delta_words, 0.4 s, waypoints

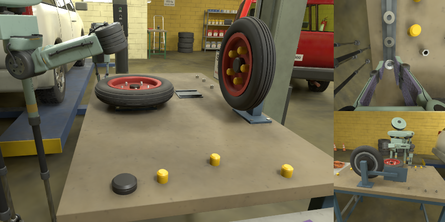R -323 309 1242, 0 100 1, 98 0 19, 24. Base. Camera 357, 1 35 93, 100 -3 0

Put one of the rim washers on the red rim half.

R right 11 up 83 near 11 tipaway 0 close 6 B500500500
